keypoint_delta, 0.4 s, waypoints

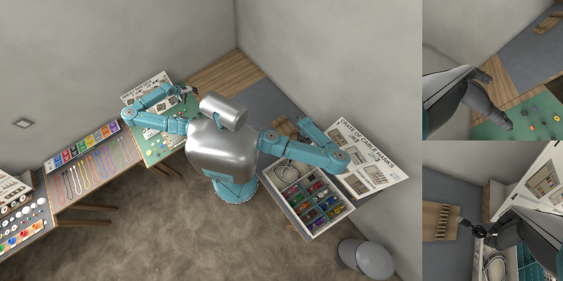R 378 1281 491, -36 93 -5, 93 35 -13, 2, tips 15 35 124, 16 60 125, 7 45 63. L -349 1142 817, 0 100 0, -76 0 -65, 96, tips 15 12 123, 21 -106 124, 4 -106 125. Base. Camera 1450, -16 91 38, 98 17 0

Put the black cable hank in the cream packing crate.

R516499386493496499480492487t501510497i501491497m500500500 L500500500 B500500500
